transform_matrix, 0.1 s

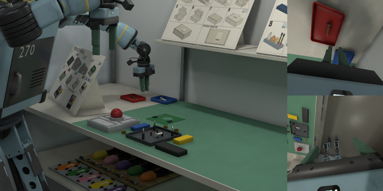R 445 -168 1172, 0 0 -100, 0 -100 0, 110. L 268 751 841, 5 5 -100, 44 89 7, 19. Base. Camera 1001 -1443 1362, -31 92 -23, 95 32 2
right matrix: 1.000 0.000 0.003 0.445 0.000 -1.000 0.001 -0.168 0.003 -0.001 -1.000 1.172; gripper: 0.110
left matrix: -0.895 0.443 0.052 0.268 0.445 0.894 0.051 0.751 -0.024 0.069 -0.997 0.841; gripper: 0.019
base: 0.000 0.000 0.000

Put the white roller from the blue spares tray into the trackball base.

right matrix: 1.000 0.000 0.002 0.445 0.000 -1.000 0.001 -0.168 0.002 -0.001 -1.000 1.172
left matrix: -0.915 0.388 0.113 0.324 0.399 0.910 0.108 0.761 -0.061 0.144 -0.988 0.839
